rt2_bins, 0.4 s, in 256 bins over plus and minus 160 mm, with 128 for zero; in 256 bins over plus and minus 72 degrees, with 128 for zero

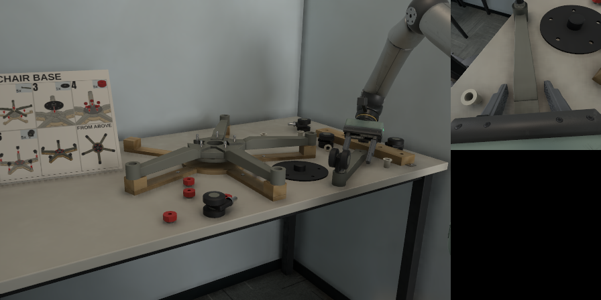R 450 -266 18, -7 71 -70, 100 10 0, 60. Camera 75 974 427, 54 -79 -30, -82 -57 1

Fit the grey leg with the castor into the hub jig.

0 128 128 128 128 128 128 254
